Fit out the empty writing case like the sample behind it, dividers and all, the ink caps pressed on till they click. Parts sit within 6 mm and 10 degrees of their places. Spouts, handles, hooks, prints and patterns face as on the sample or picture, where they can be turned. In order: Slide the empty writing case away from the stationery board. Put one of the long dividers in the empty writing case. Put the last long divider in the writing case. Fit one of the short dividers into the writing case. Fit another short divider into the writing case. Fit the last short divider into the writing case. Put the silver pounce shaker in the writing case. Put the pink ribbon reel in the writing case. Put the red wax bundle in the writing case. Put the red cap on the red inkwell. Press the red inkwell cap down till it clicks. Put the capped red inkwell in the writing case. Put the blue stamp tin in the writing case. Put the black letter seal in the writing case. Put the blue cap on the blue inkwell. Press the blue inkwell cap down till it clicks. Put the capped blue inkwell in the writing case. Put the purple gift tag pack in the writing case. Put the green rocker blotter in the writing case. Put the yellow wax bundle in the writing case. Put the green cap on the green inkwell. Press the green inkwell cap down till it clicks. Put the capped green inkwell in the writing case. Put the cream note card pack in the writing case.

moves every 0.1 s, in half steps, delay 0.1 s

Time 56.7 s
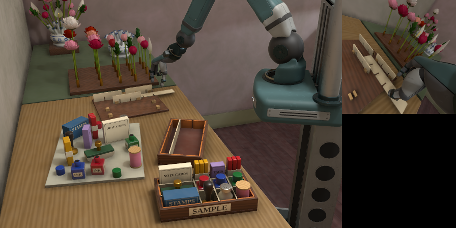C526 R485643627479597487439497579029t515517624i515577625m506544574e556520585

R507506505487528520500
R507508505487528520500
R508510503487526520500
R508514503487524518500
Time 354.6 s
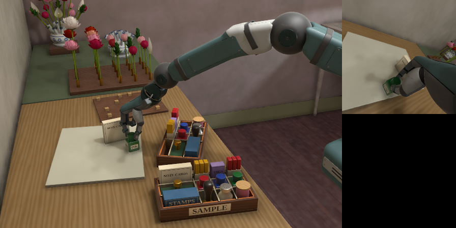C526 R468643513493599490416500555010t515529625i516564626m506544570e571556473

R500496500m500500497
R500474500
R502448502
R506424503498504502500m500500497
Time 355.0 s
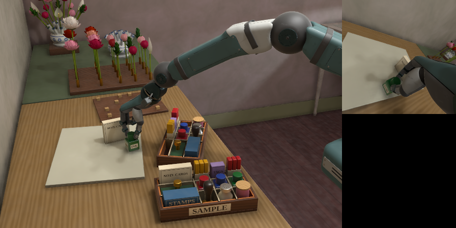C526 R467640513493599490416500555010t515529625i516564626m507544567e572553472

R513412508495508503500
R535420521493514505500
R559436537493520505500m500501498
R578460548493524507500
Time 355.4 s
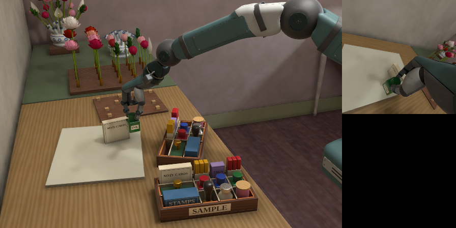C526 R473623516490599487421499562010t515529625i516564626m507544564e580541472

R585478553493526507500
R589488554491528507500
R589492554491528507500
R589492556493528507500
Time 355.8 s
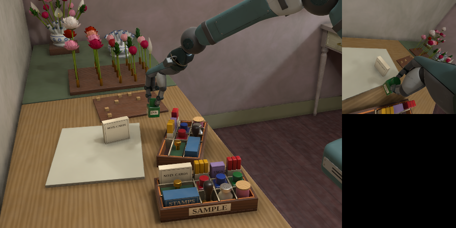C526 R491618527481597485435499576010t515529625i516564626m507545563e591530473

R591494556493528507500
R589504554493528507500
R581518551493526505500
R555540537495518505500
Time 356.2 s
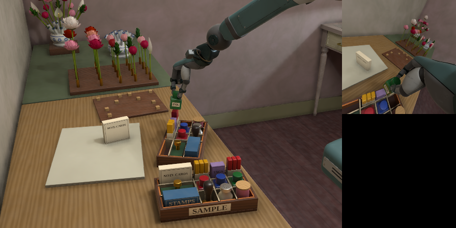C526 R509618538472595485453500588010t515529625i516564626m507545563e600524475

R528556518497510504500
R509556507
R503542505500502500500
R502520502
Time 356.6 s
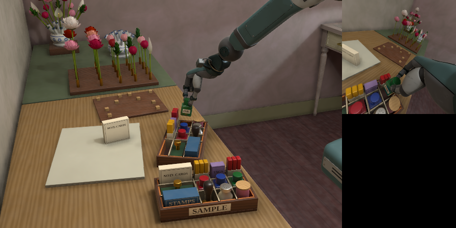C526 R514629541469594485459501591010t515529625i516564626m507545563e598527479

R502506500
hold
hold
hold
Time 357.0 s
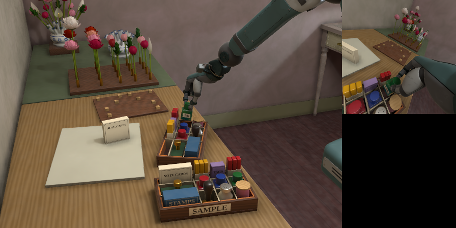C526 R514631541469594485459501591010t515529625i516564626m507545563e598528479

hold
hold
Rt502511497i501489497
R501502496501502504500t502510497i500491497
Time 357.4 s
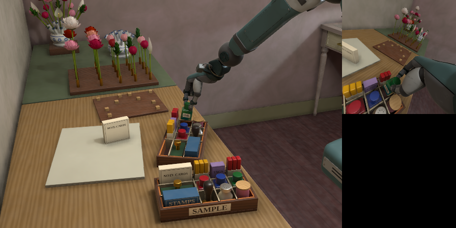C526 R514631541469594485459501591010t515529625i516564626m507545563e598528479

R501508494500506510500t502509498
R501510494500506510500t501508498i501492498
R500510498501504506500m500500501
R500512500t501507498i501493498
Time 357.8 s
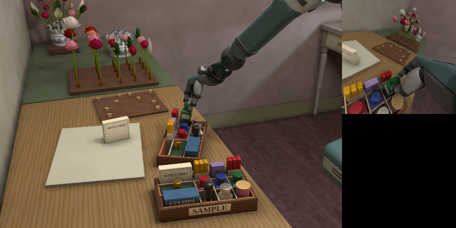C526 R514632541463592487462498592011t516529625i515564626m507545563e598528479

R500512500m500500502
R502510500
R504510501m500500502
R502510500t500506499
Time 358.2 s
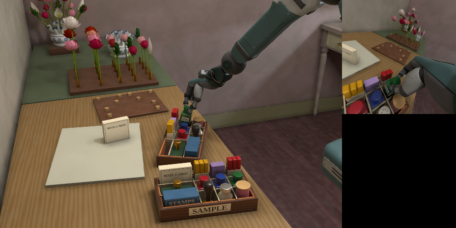C526 R514635541463592487462498593011t516529624i515564625m507545564e597529480

R502512500
R500510500
R498510500
R496510497
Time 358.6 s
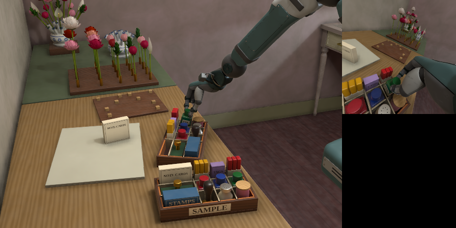C526 R514637541463592487462498593011t516529625i515564625m507545565e596530481

R496510497
R496510497500500500500
R496508497
R496508497
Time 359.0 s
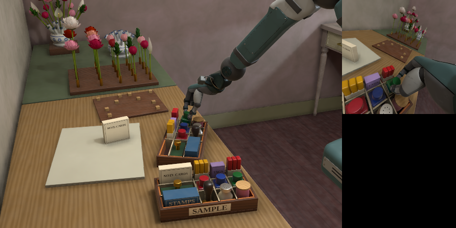C526 R513640540463592487462498592011t516529625i515564625m507545565e595532481

R496510497
R496510497500500500500
R496510499
R496510499
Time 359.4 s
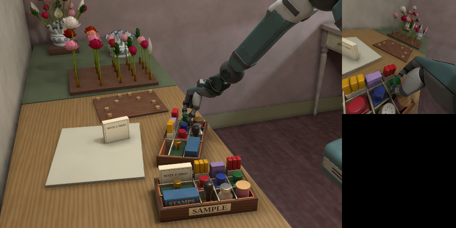C526 R513642540462592486462498592011t516529625i515564625m507545565e594533482

R496512497
R498508498
hold
hold
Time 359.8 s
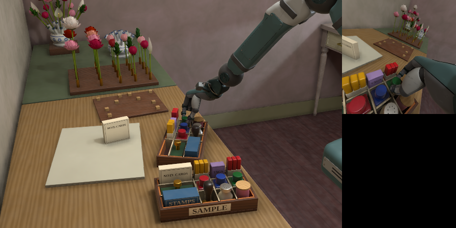C526 R512644540462592486462498592011t516529625i515564625m507545565e593534482

R500502500t500503499i501497499
Rt499500500i500500501
Rt500498500i500502500
Rt500497500i500503500
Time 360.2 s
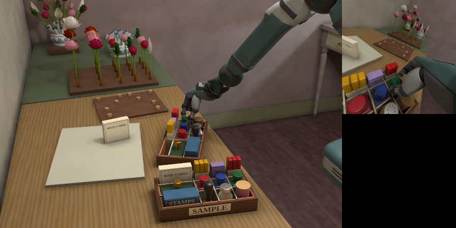C526 R512644540462592486462498592012t516528625i515565626m507545565e593534482

hold
R500500500500500500500
Rm500500502
Rm500499505
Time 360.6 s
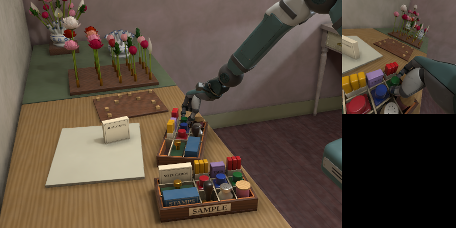C526 R512644540462592486462498592016t516525625i515568626m507545566e593534482

R500482500t499500500m500499506
R500454500
R496426497500502502500t500499500i500502500m500499503
R490408497497504504500t500499500m499500502
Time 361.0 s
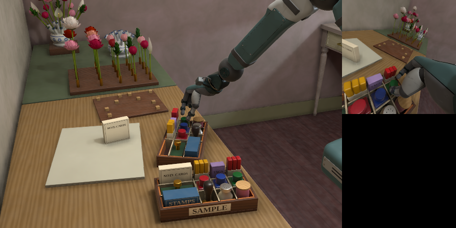C526 R512635540462591486462498593016t515525625i515568626m507543572e596530480

R465416493497502508500m499500502
R429442485497498510500
R404474480497498510500m500500501
R394498476494496511500
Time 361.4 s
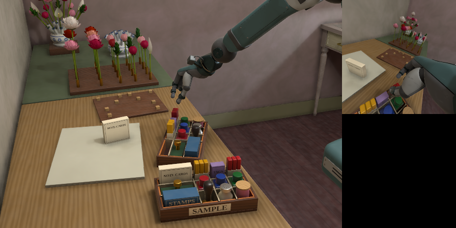C526 R498622537456588484462498593018t515524625i516570626m506543574e594529476

R392508476494498511500
R392514476494498511500
R390514475496498514500
R390516475494498513500
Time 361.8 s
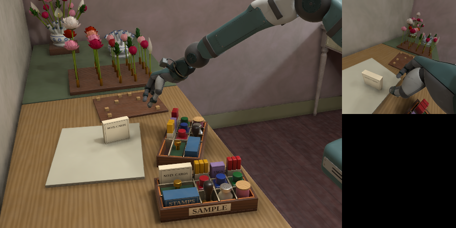C526 R475624532450584479460499592018t515524625i516570626m506543574e582541477

R398514477494498511500
R408512480494500511500
R429514485497500510500
R455520491497500506500
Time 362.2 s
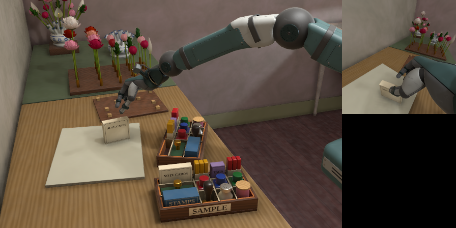C526 R455627527445580475460500592018t515524625i516570626m506543574e572557477

R477518494
R490510497
hold
hold
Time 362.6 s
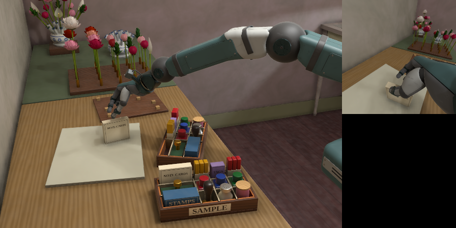C526 R452629526444579475460501592018t515524625i516570626m506543574e570562477

R502500500500500502500
hold
hold
R502514502
R502530502500498498500
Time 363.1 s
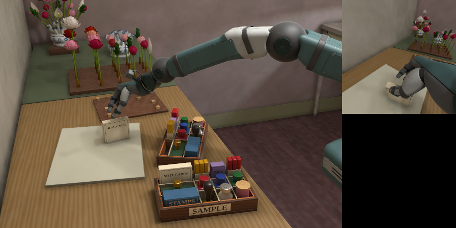C526 R452630527443578475460500592018t515524625i516570626m506543574e570562477

R500536502
R500530500
R502522500
R502518500500500500500
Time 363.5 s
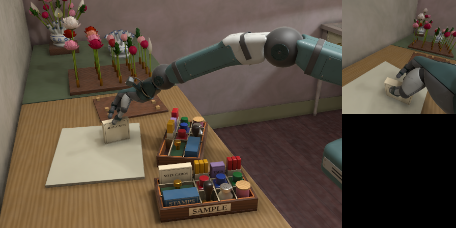C526 R452637527444579475459500591018t515524625i516570626m506543574e569566478

R500510502
hold
hold
Rt500506500i500494500
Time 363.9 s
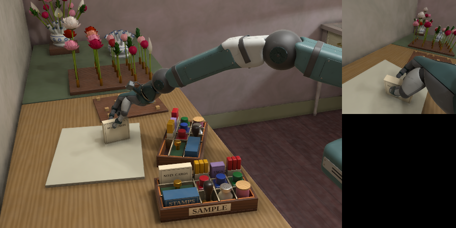C526 R452638527444579475459500591018t515524625i516570626m506543574e569567478

hold
Rt500506500i500494500
Rt500505500i500494500
Rt500505500i500494500
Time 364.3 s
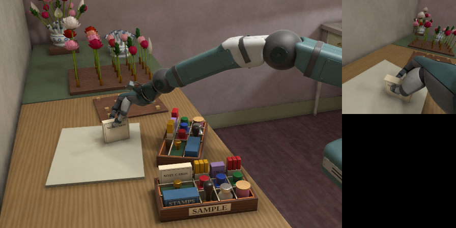C526 R452638527444579475459500591008t515530625i516564626m506543574e569567478

Rt500501499i500498499
Rt500505498i500495498
Rt500509497i501491497m500500497
Rt501512497i502489497
Rm500500497
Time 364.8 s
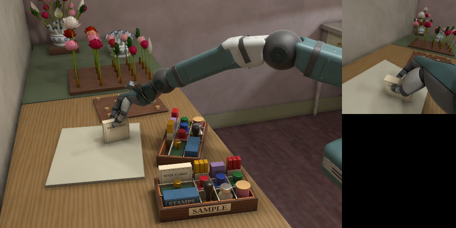C526 R452638527444579475459500591006t515531624i515561625m506543572e569567478

Rm500500497
Rm500500497
Rm500500497
R502496498502498498500t501509497i501491497m500500497
R509480493507494495500t501507498i501493498m500500497
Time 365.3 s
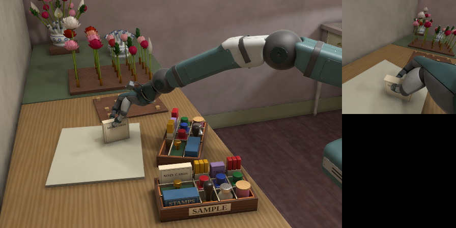C526 R452638527444579475459500591006t515532624i516562626m506544568e569567478

R518460489511488492500t501506498i500494498m500500497
R529456480516482486500t501505499i500495499m500501498
R539466471519478483500t501504499i500496499m500501500
R543472468519476481500m500500502
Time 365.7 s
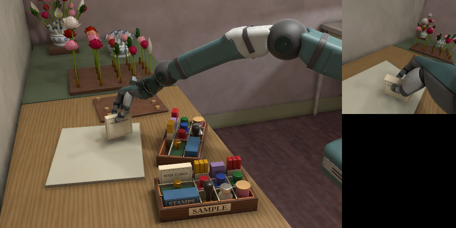C526 R457632524453585477450495586007t515531624i515562626m506544565e573555475

R543472470521474481500t500503499i500496499
R543472470521474483500m500500503
R543472468519474483500i501497499
R543472468519474483500m500500502
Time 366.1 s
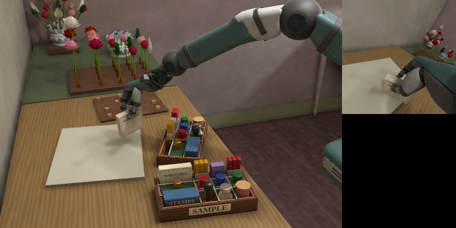C526 R467626518468593484434490574008t515531624i515562626m506544567e578543472

R541472468519472483500m500500502
R541474468519472483500i500497499
R541474468519472483500t500503500
R543474468517472482500
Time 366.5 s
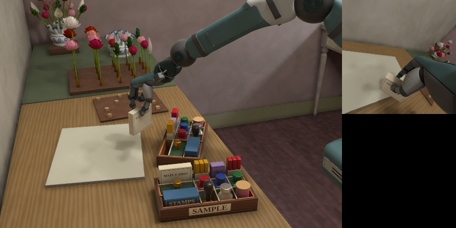C526 R477621511483598493419490557008t515531624i516562625m506544570e584533467

R543472468517472484500
R543474470517472484500
R543474470517472484500
R541474468517470484500
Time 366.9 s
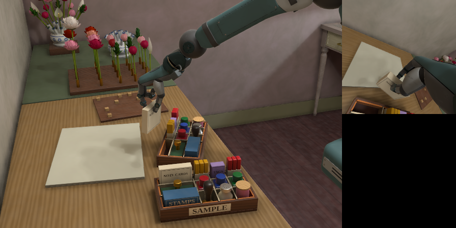C526 R486615505495600504408494538008t515530625i515562625m506544570e591525463

R539478469516470486500
R532494476512478488500
R520510487507486491500
R509512493
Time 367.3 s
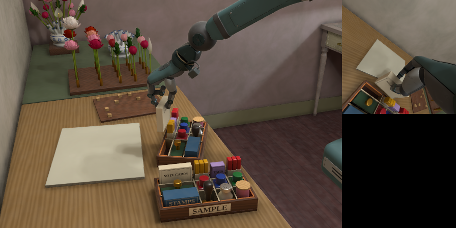C526 R494613500503599514402500520008t515530625i515562625m506544570e595521460

hold
R500498500500500500500
hold
R500500500t501505498i501496499
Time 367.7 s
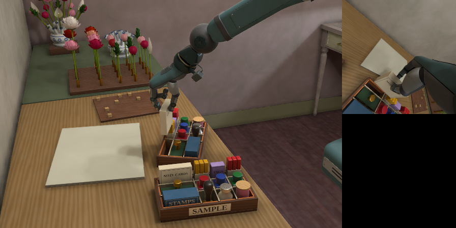C526 R495614499503599515402501518008t515530625i515562625m506544570e595521460

R500504498502498500500t501507498i501494499m500500499
R498508498504496501500t501507498i501493498m500500497
R498514498
R500518498m500500497
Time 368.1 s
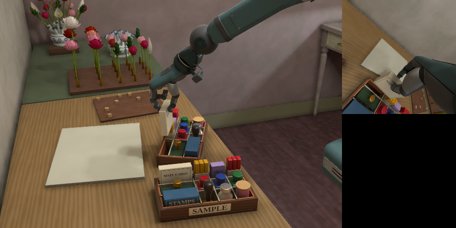C526 R495615499503599517401500516007t516531624i516562625m507544568e594522460

R502522500m500500498
R500522500
R500522500
R500520500
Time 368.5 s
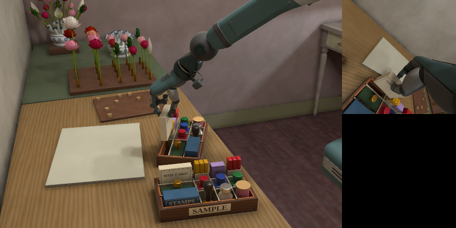C526 R495620499503599517401500516007t516531624i516562625m507544566e593523461

R502520500
R502522500
R500522500
R500518500
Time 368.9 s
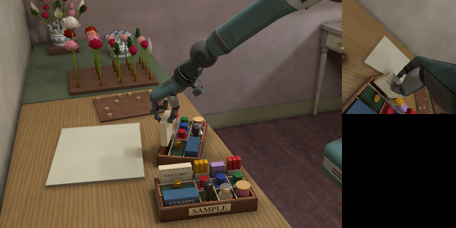C526 R495625499503599517401500516007t516531624i516562625m507544565e591525462

R500510500
hold
R500500500
hold
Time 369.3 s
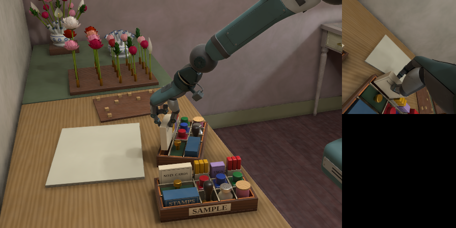C526 R495627499503599517401500516007t516531624i516562625m507544565e590525462

hold
R502502500502498502500
R502506498503498505500
R502510498
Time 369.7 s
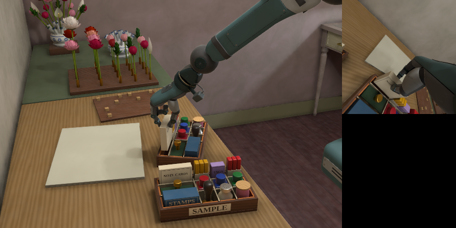C526 R495627499501598518401498515007t516531624i516562625m507544565e590525462

R500512500t500506499i501495499
R500512500
R500510500
R500510500
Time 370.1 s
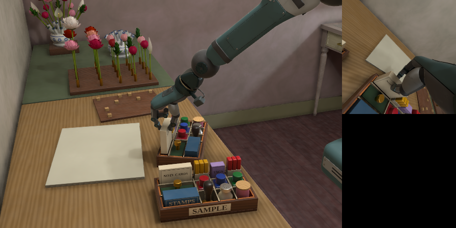C526 R495630499501598518401498515007t516531625i516562626m507544565e589526462

R500510500
R500510500
R502510500
R502510500
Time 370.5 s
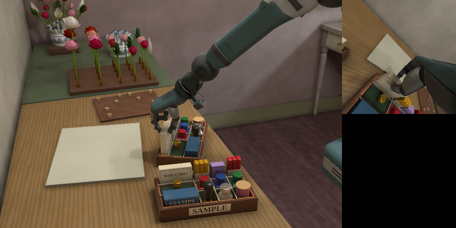C526 R495632499501598518401498515007t516531625i516562626m507544565e589527462

R500510500
R500510500
R500510502
R502510502
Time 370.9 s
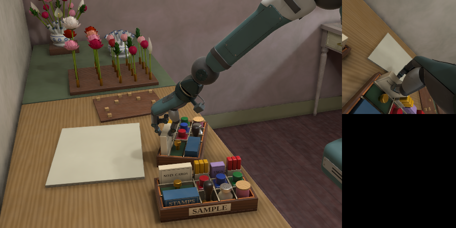C526 R495635499501598518401498515007t516531625i516562626m507544565e587528463

R502510502
R500512500
R500512500
R500512500
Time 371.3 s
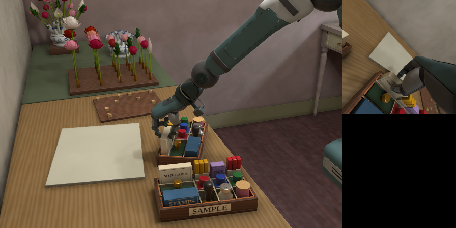C526 R495637499501598518401498515007t516531625i516562626m507544565e586529463

R502508500
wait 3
Rt500503499i500497499
Rt501500500i500499500
Rt500498500i500502500
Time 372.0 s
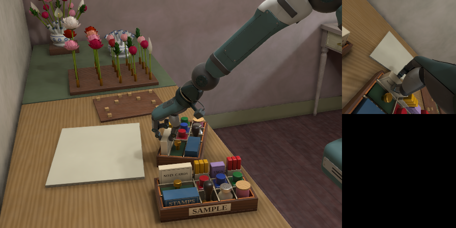C526 R495638499501598518401498515007t515531625i516563626m507544565e586530464

Rt500497500i500503500
Ri500503500
hold
Rm500500502
Rm500501504
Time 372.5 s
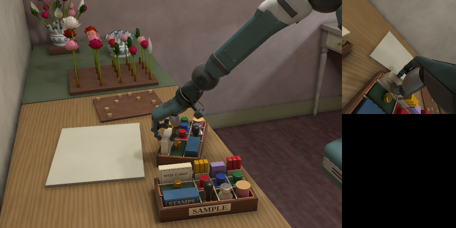C526 R495639499501598518401498515012t515528625i516566626m507544566e586530464

R500484500i499500500m500500504
R500456500m500501504
R500428500m500500502
R500406500i500499500m500500502
